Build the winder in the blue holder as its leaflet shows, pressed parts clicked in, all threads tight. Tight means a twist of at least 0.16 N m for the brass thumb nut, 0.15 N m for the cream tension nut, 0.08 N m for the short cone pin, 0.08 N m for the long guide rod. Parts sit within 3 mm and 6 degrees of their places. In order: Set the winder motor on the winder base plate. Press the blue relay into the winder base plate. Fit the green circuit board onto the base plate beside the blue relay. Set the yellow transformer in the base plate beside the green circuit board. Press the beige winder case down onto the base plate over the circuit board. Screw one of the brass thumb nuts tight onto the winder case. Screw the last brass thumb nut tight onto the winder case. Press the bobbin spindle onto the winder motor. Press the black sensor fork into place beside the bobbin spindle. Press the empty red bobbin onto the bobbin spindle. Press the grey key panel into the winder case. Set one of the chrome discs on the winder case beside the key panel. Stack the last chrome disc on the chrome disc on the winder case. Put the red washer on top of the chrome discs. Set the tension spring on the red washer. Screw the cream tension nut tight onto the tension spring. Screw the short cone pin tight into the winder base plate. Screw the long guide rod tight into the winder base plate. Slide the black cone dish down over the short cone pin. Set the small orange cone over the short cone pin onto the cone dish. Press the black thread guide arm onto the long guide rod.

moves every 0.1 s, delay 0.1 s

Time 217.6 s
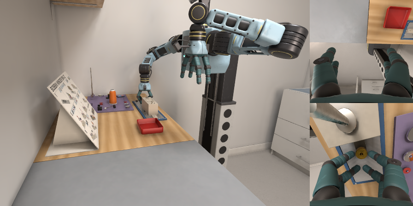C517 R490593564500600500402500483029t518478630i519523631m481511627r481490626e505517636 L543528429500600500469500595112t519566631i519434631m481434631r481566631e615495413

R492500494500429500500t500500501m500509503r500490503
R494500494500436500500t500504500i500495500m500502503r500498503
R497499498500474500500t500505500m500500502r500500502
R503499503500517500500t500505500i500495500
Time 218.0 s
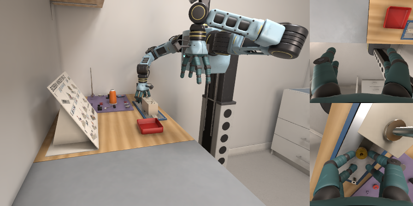C517 R487593562500600500441500419025t518480631i519521631m481518630r481482630e502516634 L543528429500600500469500595112t519566631i519434631m481434631r481566631e615495413

R507499506500551500500t500504500i500495500m500498501r500502501e504498506
R509500507500566500500t500505498i500491497m500493498r500506498
R510500506500570500500t500514494i500478491m500481491r500519492
R511500504500571500500t500515493i500476489m500480490r500520490
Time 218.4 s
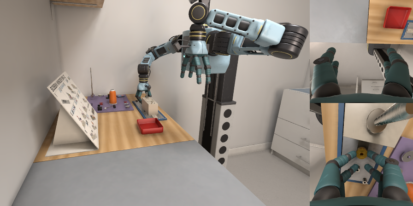C517 R489592563500600500409500458020t518483631i519519631m481513630r481487630e503516635 L543528429500600500469500595112t519566631i519434631m481434631r481566631e615495413

R512499501500571500500t500510496i500483493m500491496r500509496
R511499500500564500500t500506498i500489497m500499500r500501500
R505499500500527500500t500502499i500497499m500499500r500501500
R498499502500483500500t500499500i500501500m500501500r500499500
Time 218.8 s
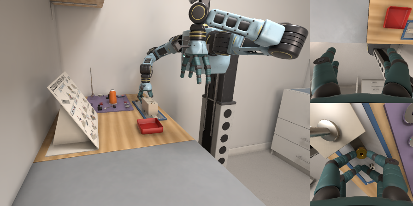C517 R492593564500600500405500532020t518483631i519519631m481506627r481493627e505517636 L543528429500600500469500595112t519566631i519434631m481434631r481566631e615496413

R493499502500449500500t500498500i500503500m500503500r500497500
R490500501500434500500t500496500i500505500m500505500r500495500
R490500498500430500500
R490500496499429500500t500498500i500501500m500507501r500493501
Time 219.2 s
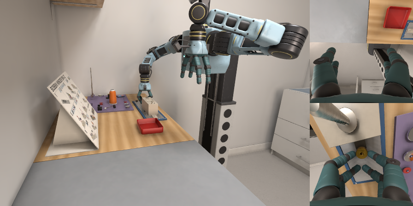C517 R490593564500600500402500483027t518479631i519523631m481510627r481490628e505517636 L543528429500600500469500595112t519566631i519434631m481434631r481566631e615496413

R492499494499429500500m500509502r500491502
R493499493499437501500t500504501i500495500m500503504r500497504
R498500497500474501500t500504500i500495500m500501503r500499503e495497496
R502500503500517500500t500505500i500495500
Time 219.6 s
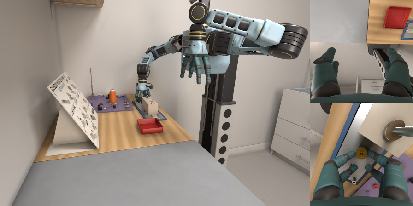C517 R487592562500600499441500420025t518480631i519521631m481517630r481483630e503516635 L543528429500600500469500595112t519566631i519434631m481434631r481566631e615496413

R507500507500551500500t500501499i500499499m500501500
R509500507500562500500t500512496i500483494m500485494r500516494
R507499505500548500500t500520491i500469485m500471485r500529484
R504499503500527500500t501523488i500464479m500468480r500532479
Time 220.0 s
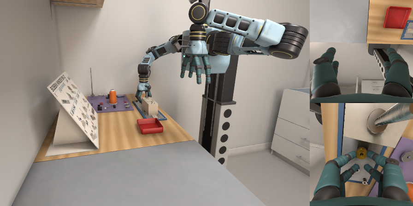C517 R489593563500600500410500456019t518483630i519519631m481510629r481491629e503516635 L543528429500600500469500595112t519566631i519434631m481434631r481566631e615495413

Rt501520490i500468482m500480487r500520487
Rt501517492i500471485m500484490r500516490
Rt501516494i500473487m500486492r500514492
Ri500474487
Rt501515494i500474488m500487493r500513493
Ri500475488
Rt500522489i500466480m500479486r500521485
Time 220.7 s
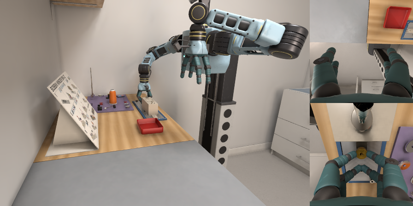C517 R489593564500600500405500469018t518484630i519518631m481505627r481495627e504516636 L543528429500600500469500595112t519566631i519434631m481434631r481566631e615495413

Rt500524488i500463478m500476484r500524483
Rt500526487i500461476m500474482r500526482
Ri500461475m500473481r500526481
hold
Rt501526487
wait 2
R502499502500509500500
R503499502500515500500
R503499502500515500500t501525487i500461476m500474482r500526482
hold
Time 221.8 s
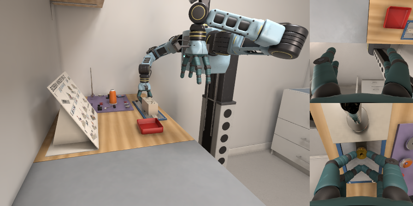C517 R490593564500600500402500478018t518484630i519518631m481505627r481495627e504516636 L543528429500600500469500595112t519566631i519434631m481434631r481566631e615495413

hold
R501499501500502500500
hold
hold
hold
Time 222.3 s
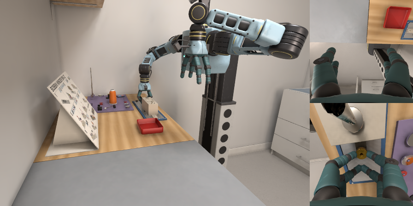C517 R490593564500600500401500483018t518484630i519518631m481505627r481495627e504516636 L543528429500600500469500595112t519566631i519434631m481434631r481566631e615495413

Rt500513495i500478491m500486492r500514492
Rt499500500i500501500m500501500r500500499
Rt500498500i500502500m500502500r500498500
Rt501496500i500504500m500504500r500496500
Rt501493500i500505500m500510502r500489502
Rt501493501i500506500m500513503r500487503
Rt501497501i500502500m500512503r500488503
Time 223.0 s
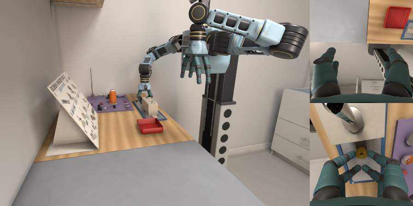C517 R490592564500600500401500484027t518479630i519522631m481510628r481490628e505516636 L543528429500600500469500595112t519566631i519434631m481434631r481566631e615495413

Rm500509502r500491502
Rt500501500
Rm500503501
hold
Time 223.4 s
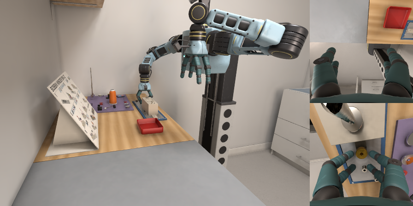C517 R490592564500600500401500484033t519476631i519525631m481522631r481478631e505516636 L543528429500600500469500595112t519566631i519434631m481434631r481566631e615495413

Rm500502500
Rm500501500r500499500
hold
R500498501
R501489501
R501479501
R501472501
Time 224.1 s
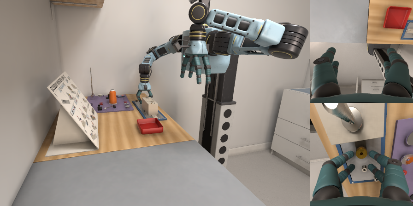C517 R490592564500600500401500484032t518476631i519525631m481524631r481476631e505516636 L543528429500600500469500595112t519566631i519434631m481434631r481566631e615495413

R500473500
R500481500
hold
hold
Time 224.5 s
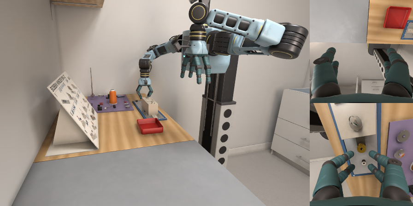C517 R490584564500600500401500484032t518476631i519525631m481524631r481476631e505513638 L543528429500600500469500595112t519566631i519434631m481434631r481566631e615495413

R501499501
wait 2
R501499501 L501500501
Re499501500 L501503501e500504500
Re499504500 L501508501e500509500
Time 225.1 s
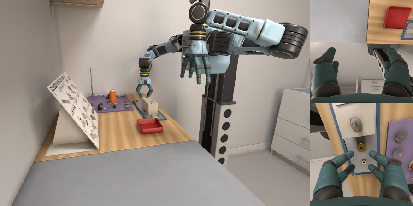C517 R490583564500600500401500484032t518476631i519525631m481524631r481476631e505513638 L543528429500600500469500595112t519566631i519434631m481434631r481566631e615495413

R501499500e499509501 L501513501e500515500
Re499512501 L501517500e499519500
Re499515501 L501521500e499522500
Re500517502 L501523500e499524500
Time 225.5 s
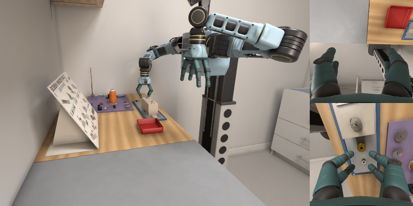C517 R490582564500600500401500484032t518476631i519525631m481524631r481476631e505515638 L543532429500600500469500595112t519566631i519434631m481434631r481566631e615499413

Re500518501 L501525501e499525500
Re499518501 L501524501e500524500
Re499517501 L501523501e500523500
Re499515500 L501520501e499521500
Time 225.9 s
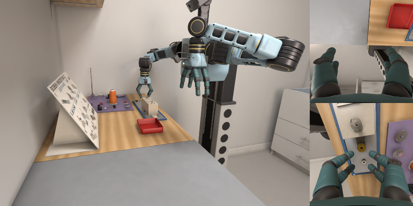C517 R490582564500600500401500484032t518476631i519525631m481524631r481476631e505520639 L543540429500600500469500595112t519566631i519434631m481434631r481566631e615507413

R500501501e499512500 L501515501e499517500
Re499508499 L501511501e499511500
L501506501
hold
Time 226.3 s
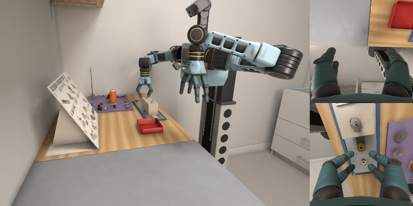C517 R490582564500600500401500484032t518476631i519525631m481524631r481476631e505525639 L543546429500600500469500595112t519566631i519434631m481434631r481566631e615513413

hold
R500500501500501499500t500499500i500501500m500501500r500499500
R491499507500505499500t500497500i500502500m500503500r500497500
R480498515500511500500
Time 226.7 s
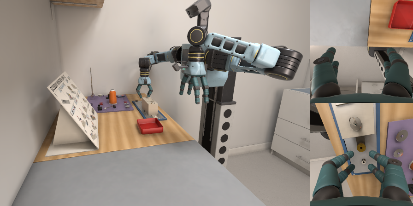C517 R489583564500600500401500484033t518476631i519525631m481524631r481476631e505525639 L543546429500600500469500595112t519566631i519434631m481434631r481566631e615514413

R466497525500520500500i500502500
R456497533500528500500
R446496540500537500500
R440495545501545501500
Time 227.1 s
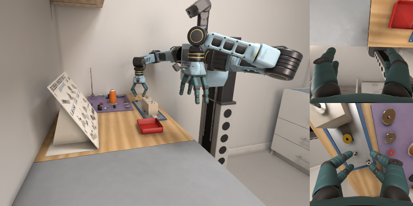C517 R479582572501600500400501507038t518473631i519527631m481527631r481473631e508523642 L543546429500600500469500595112t519566631i519434631m481434631r481566631e615514413

R437495547501551501500
R436495547501554501500
R437495547501556501500
R437495547501556501500
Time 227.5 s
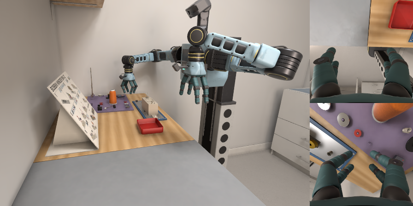C517 R458580588502600500420501560038t518473631i519527631m481527631r481473631e510521644 L543546429500600500469500595112t519566631i519434631m481434631r481566631e615514413

R437495547501556501500
R437496546501554501500
R440500545501550502500
R446504543502544502500
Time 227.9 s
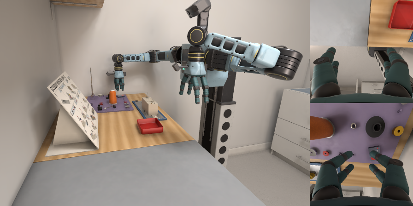C517 R438579604502600499470502595038t518473631i519527631m481527631r481473631e506522641 L543546429500600500469500595112t519566631i519434631m481434631r481566631e615514413

R455511539502536502500
R466516534502528501500
R478519525501519501500
R488519517501513501500
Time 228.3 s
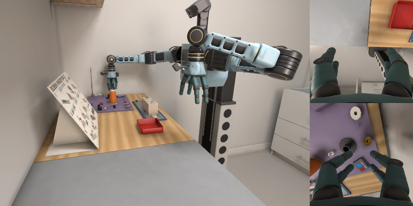C517 R424583617502600499510501599038t518473631i519527631m481527631r481473631e499525634 L543546429500600500469500595112t519566631i519434631m481434631r481566631e615514413

R495515509
R498509504
R500503501501501501500
hold
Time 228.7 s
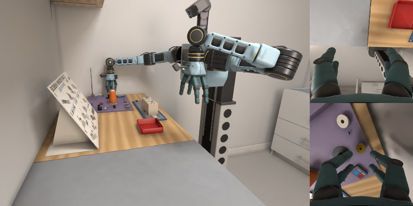C517 R422587620501600500518500598038t518473631i519527631m481527631r481473631e497526631 L543546429500600500469500595112t519566631i519434631m481434631r481566631e615514413

R501500500
hold
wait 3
R500504500500500501500
R499509499
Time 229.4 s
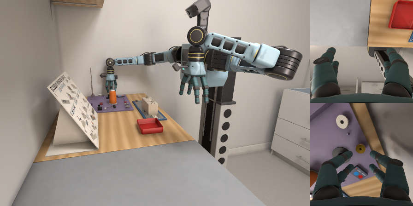C517 R421587620501600500519500598038t518473631i519527631m481527631r481473631e497527631 L543546429500600500469500595112t519566631i519434631m481434631r481566631e615514413

R499514499
R500515499
R500514500
R501511500
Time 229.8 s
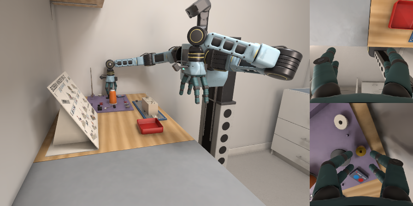C517 R421591620500600500519500598038t518473631i519527631m481527631r481473631e496528630 L543546429500600500469500595112t519566631i519434631m481434631r481566631e615514413

R501508500
R501505500
hold
hold
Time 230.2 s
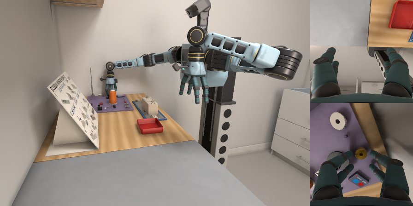C517 R421595620500600500519500598038t518473631i519527631m481527631r481473631e496529629 L543546429500600500469500595112t519566631i519434631m481434631r481566631e615514413

hold
Rt500511500i500489500m500489500r500511500
Rt500506499i500490498m500491498r500509499
Rt500504500i500496500m500496500r500503500
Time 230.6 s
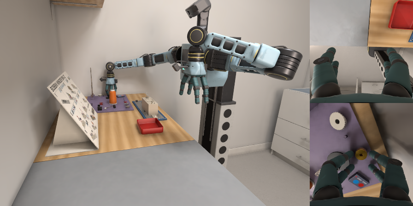C517 R421595620500600500519500598028t518478631i519523631m481523631r481477631e496529629 L543546429500600500469500595112t519566631i519434631m481434631r481566631e615514413

Rt500504500i500496500m500496500r500504500
Rt500506499i500491498m500492498r500509498
Rt500516494i500476490m500477491r500523491
Rt500523488i500466480m500468481r500532481
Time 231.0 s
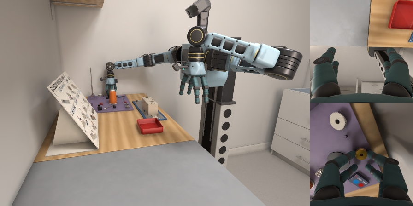C517 R421595620500600500519500598020t518482631i519518631m481515630r481485630e496529629 L543546429500600500469500595112t519566631i519434631m481434631r481566631e615514413

Rt500521490i500468482m500476486r500524486
Ri500469484m500483491r500517491
Rt500519492i500470485m500485492r500515492
Ri500471485
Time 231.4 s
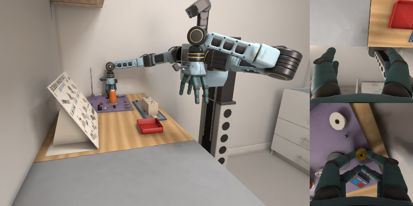C517 R421595620500600500519500598017t518484630i519517631m481505626r481495626e496529629 L543546429500600500469500595112t519566631i519434631m481434631r481566631e615514413

Rt500517493i500472486m500486493r500514493
Rt500516494i500473487m500488494r500512494
Rt500515494i500474488m500489494r500511494
R501498500t500514495i500476489m500490495r500510495
R502489498i500477490m500491496r500509496
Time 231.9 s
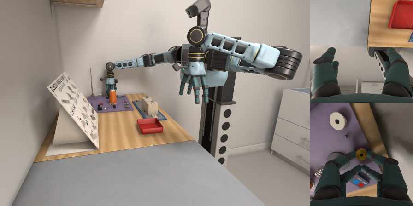C517 R421595620500600500519500598018t518483630i519517631m481506627r481494627e496529629 L543546429500600500469500595112t519566631i519434631m481434631r481566631e615514413

R504479494500501501500t500513495i500478490m500492496r500508496
R509467484500503501500t500513496i500479491m500493497e506486511
R517460473500504500500t500512496i500480492r500507497
R528460459499507500500m500494497r500506497
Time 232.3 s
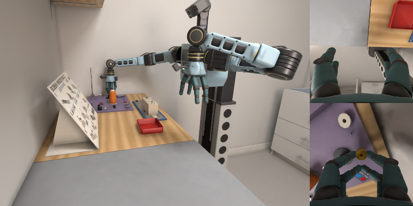C517 R422588617499600500520500598018t518483630i519517631m481506627r481494627e497527631 L543546429500600500469500595112t519566631i519434631m481434631r481566631e615514413

R539465448499508499500t500511496i500481492m500495497r500505497
R548474440499510499500i500482493m500496498r500504498
R552481437500510499500t500510497i500483494
R555487436500511499500r500504499
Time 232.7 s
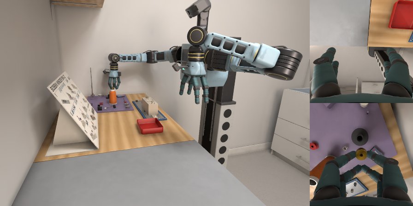C517 R433577600499600500529500596018t518483630i519517631m481506627r481494627e501523636 L543546429500600500469500595112t519566631i519434631m481434631r481566631e615514413

R555489435499512499500
R556490435499513499500
R556490435499513498500t500509497i500484494m500498499r500503499
R556491435499513498500i500485494r500502499
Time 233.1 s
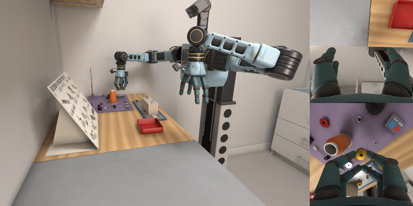C517 R450574578498600501542500591019t518482631i519517631m481506627r481494628e501523637 L543546429500600500469500595112t519566631i519434631m481434631r481566631e615514413

R555491435499513499500t500508498i500486495m500499500r500501499e479506473
R555491435499513499500i500487495m500499500
R555490435499514499500
R556490434499514499500m500499500r500501500
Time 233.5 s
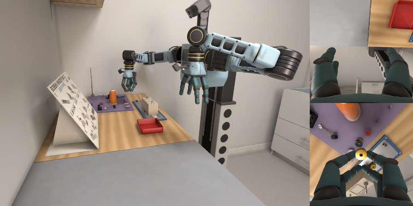C517 R467571557499600500555500584019t518482631i519517631m481507628r481493627e495525629 L543547429500600500469500595112t519566631i519434631m481434631r481566631e615514413

R556490435499514499500t500507498i500489496m500501500r500499500
R556490435499513499500t500506498r500498501e476500437
R556490435499513499500i500491497m500502501r500498501e478489434
R556490435499512499500e482480430
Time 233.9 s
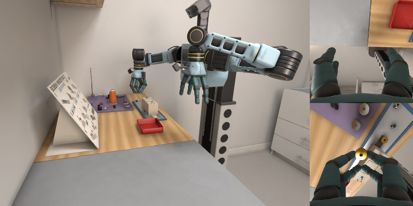C517 R484568535499600500567501574019t518482631i519517631m481508628r481492628e486528612 L543546429500600500469500595112t519566631i519434631m481434631r481566631e615514413

R555492436500512499500i500490496m500501500e489483424
R554500437499512499500e497491425
R552511440499511500500e505502427
R544529450499510500500t500507498i500489496m500499500r500501499
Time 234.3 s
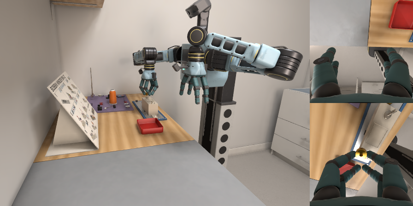C517 R500566513499600501577500564019t518482631i519518631m481509628r481491628e480523588 L543547429500600500469500595112t519566631i519434631m481434631r481566631e615514413

R534544462499509500500t500508497i500487495m500498499r500503498
R521552477499507500500m500497499
R512551488498506500500r500502499
R505543496498504500500t500509497i500485495m500497499r500503499
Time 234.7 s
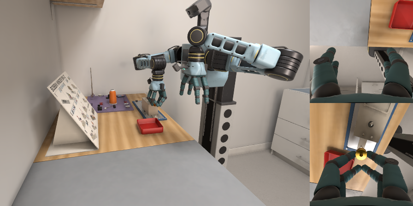C517 R510579500499600501582500557019t518482631i519518631m481508627r481493627e483528572 L543547429500600500469500595112t519566631i519434631m481434631r481566631e615514413

R502534499t500510497i500484494m500496498r500504499
R501521500m500496498
R500512501499501500500
Rt500509497m500497499r500502499
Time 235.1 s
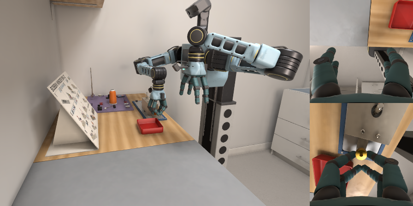C517 R511590499499600500584500554019t518482631i519517631m481507627r481494627e485533571 L543547429500600500469500595112t519566631i519434631m481434631r481566631e615514413

Ri499486495m500498499r500501499
Rt500508497i499486495m500499499
Ri499487496m500499500r500501500
R501499501r500501500
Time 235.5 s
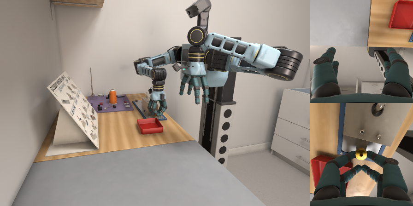C517 R511591499500600500584501553019t518482631i519518631m481507627r481493627e485534571 L543547429500600500469500595112t519566631i519434631m481434631r481566631e615514413

Rt500509497i499485494m500497499r500502499
Ri499484494r500503499
Ri499485494m500498499r500502499
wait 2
Rt500508498i499486495r500501500
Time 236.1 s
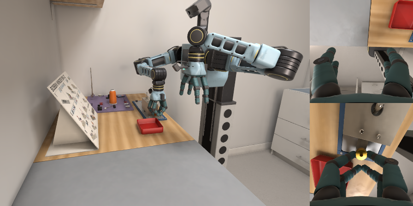C517 R511591499500600500584501553019t518483631i519518631m481507627r481493627e485534571 L543547429500600500469500595112t519566631i519434631m481434631r481566631e615514413

Ri499486495
Ri499486495m500499500
R500500502t500507498i499487496r500501500
Ri499488496m500501500r500499500
Rt501506498i499490496m500502500r500498500
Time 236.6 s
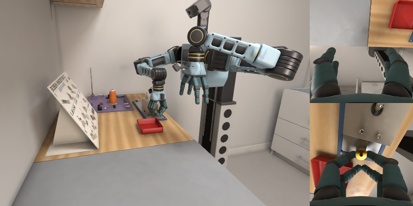C517 R511591499500600500585501553019t518482631i519518631m481507628r481493628e485534571 L543547429500600500469500595112t519566631i519434631m481434631r481566631e615514413

Rt501505499i499491497m500503501r500497501
Ri499491497
Rt500507498i499489496m500499500r500501500
R500499501i499488496
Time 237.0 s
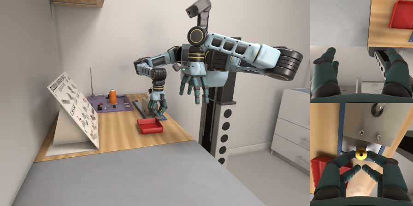C517 R511591499500600500584501553020t519482631i519518631m481510628r481491628e485534571 L543547429500600500469500595112t519566631i519434631m481434631r481566631e615514413

R499499501i499489496m500499499r500501499
Rt500506498i499490497m500501500r500499500
R499500501t500505498i499491497
R500501501i499491497m500502501r500498501
Rt500506498i499490497m500500501r500500501
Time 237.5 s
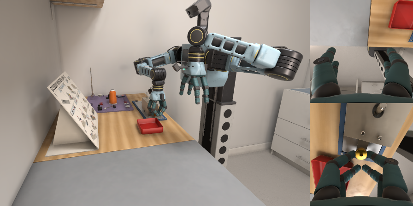C517 R511591499500600500585501553020t519482631i519518631m481509628r481491628e485534571 L543547429500600500469500595112t519566631i519434631m481434631r481566631e615514413

R500502501t500509497i499486495m500496499r500503499
R500502501i499485495m500495498r500505498
R501502501i499486495
R501502501t500508497i500487495m500499499r500501499
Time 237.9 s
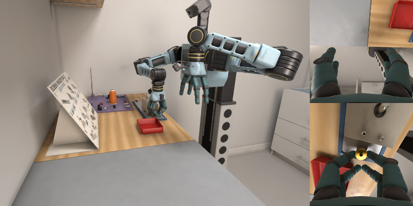C517 R510592499500600500585501553019t519482631i519517631m481507628r481492628e485534572 L543547429500600500469500595112t519566631i519434631m481434631r481566631e615514413

Rt500507498i500488496m500501500r500499500
Ri500489496
hold
Rt500508498i500487496m500499500r500501500
Ri500487495r500502499
hold
R500501501500503499500t500506498i500490497r500501500
R498501500501517499500t500502499i500497499r500500501
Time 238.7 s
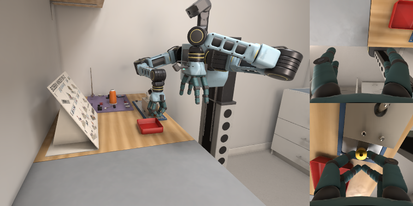C517 R511592499499600500585501553019t519482631i519517631m481508628r481493627e485534571 L543547429500600500469500595112t519566631i519434631m481434631r481566631e615514413

R495501499501534499500t500499500i500501500m500501500r500498500
R493501499501547500500
R492501499500553500500
R492500501500555500500
